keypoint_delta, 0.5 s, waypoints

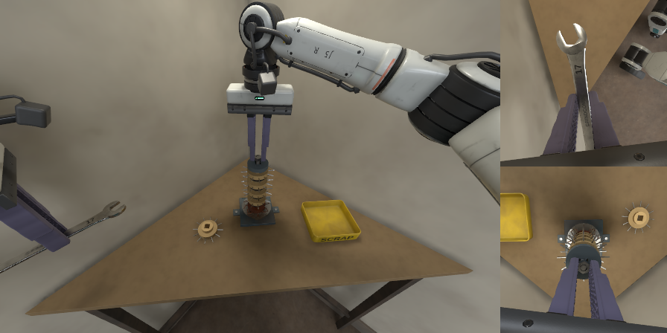R 20 272 377, 0 100 1, -100 0 8, 16. L -327 285 161, 1 100 0, 71 0 -71, 17. Base. Camera 507, 0 64 77, 100 0 0

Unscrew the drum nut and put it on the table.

R496480495484500501515500499 L500500500488499512512499488 B500500500
